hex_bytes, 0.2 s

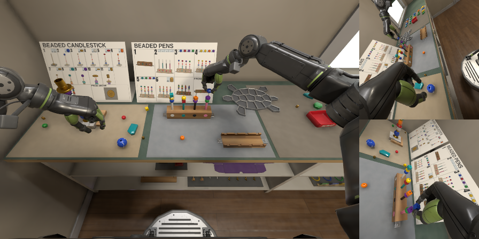R 129 396 499, 0 100 -1, -86 1 50, 6, tips 15 32 125, 16 62 126, 7 44 64, -10 42 57, -22 42 52. L -279 384 283, 0 100 0, -94 0 -35, 14, tips 15 -27 124, 15 -67 126, 6 -44 74, -10 -40 66, -22 -39 60. Base. Head 0 50. Camera 564, 0 77 64, 100 0 0

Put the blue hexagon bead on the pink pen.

7FA810818800800800FFF800800800800800800800800800800800800800800800800800800800800800DD6800800800800800800800800800800800800800800800800800800800800
